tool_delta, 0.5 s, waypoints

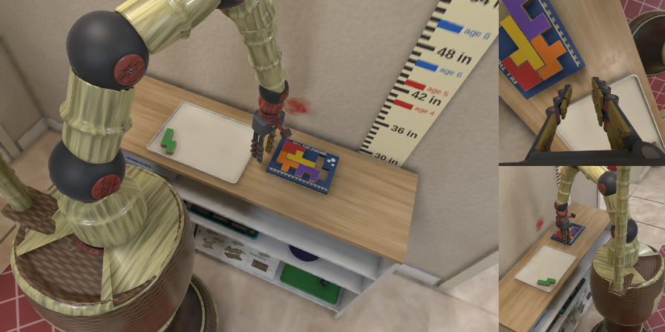R 120 931 736, 0 100 -1, -77 0 -64, 38. Base. Camera 1010, 6 81 58, 100 -8 0

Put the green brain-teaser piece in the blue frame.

R331608499499500557500 B500500500
